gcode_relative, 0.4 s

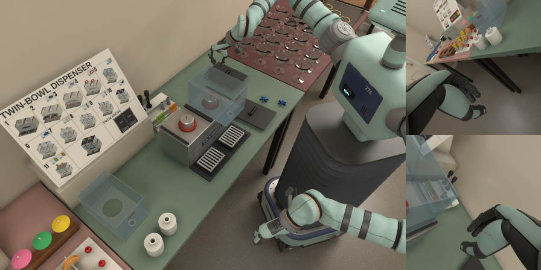R 482 -381 1052, -1 1 -100, 81 -58 -2, 20, tips 12 23 104, 17 56 105, 3 56 105. L 542 319 923, 0 1 -100, -100 -9 0, 15, tips 13 -25 105, 18 -53 105, 4 -53 105. Base. Camera 806 558 1807, -17 -60 -78, -97 26 1

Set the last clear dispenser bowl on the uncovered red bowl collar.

T1 G91 G1 X-0.9 Y0.3 Z-8.6 A-0.3 B-0.5 C0.4 S19.7
T2 G91 G1 X0.0 Y0.0 Z0.0 A0.0 B0.0 C0.0 S15.1
